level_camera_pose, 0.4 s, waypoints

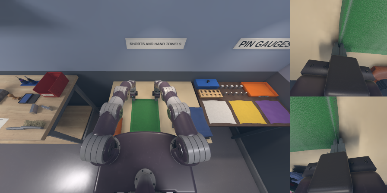R 118 884 555, 0 99 -10, 0 10 99, 5. L -120 884 557, 0 100 -9, 0 -9 -100, 5. Base. Head 0 56. Camera 1699, 0 83 56, 100 0 0
R529721389500599490500510599005 L470721389500600491500491400005 B500500500 E500500

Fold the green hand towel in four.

R529721389500600490500510600000 L470721389500600491500491400000 B499500500
